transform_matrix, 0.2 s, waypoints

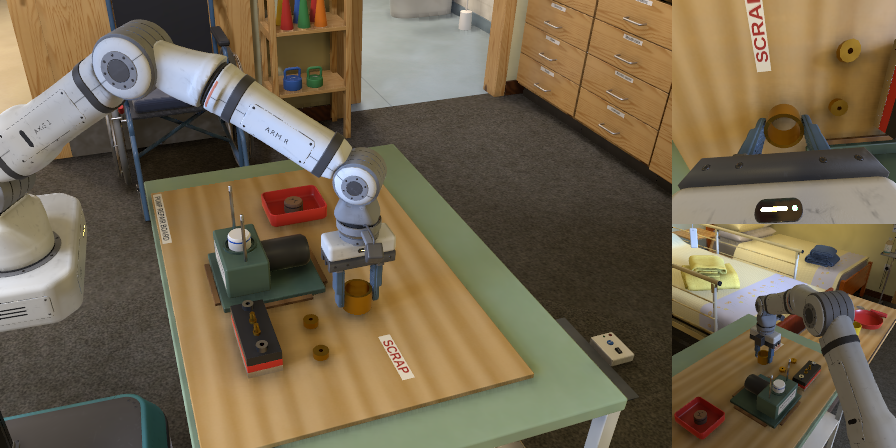R 634 -332 46, -1 0 -100, -100 -4 1, 50. Base. Camera 367 -1162 746, 23 81 -54, 96 -27 0
matrix: 0.043 -0.999 -0.008 0.634 -0.999 -0.043 -0.003 -0.332 0.003 0.008 -1.000 0.046; gripper: 0.050
base: 0.000 0.000 0.000

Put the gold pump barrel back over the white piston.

matrix: 0.043 -0.999 -0.006 0.635 -0.999 -0.043 -0.003 -0.332 0.002 0.006 -1.000 0.062; gripper: 0.040
